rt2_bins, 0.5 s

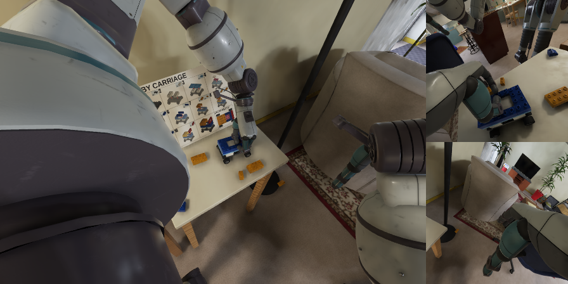R 596 73 1000, 0 0 -100, 100 0 0, 119, tips 21 -14 152, 30 130 154, 6 130 155. L 466 392 825, -16 -2 -99, 15 99 -4, 2, tips 25 -42 134, 28 -72 136, 9 -56 78. Base. Head 58 53. Camera 142 62 1457, 31 51 -80, 85 -52 0

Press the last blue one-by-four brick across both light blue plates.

0 128 128 128 128 128 128 0 128 128 128 128 128 128 128 128 128 128 128 128 128 128 128 235 128 133 128 128 123 128 128 128 130 128 128 128 128 128
